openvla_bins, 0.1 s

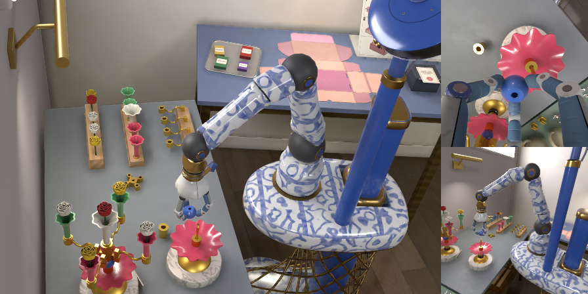R -89 182 1665, -10 73 68, 38 66 -65, 33, tips 0 -25 147, 22 12 146, -21 12 147. Base. Camera 1489, 10 -73 -68

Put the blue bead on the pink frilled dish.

134 131 124 128 128 128 33 128 128 128 128 128 128 128 128 128 128 128 128
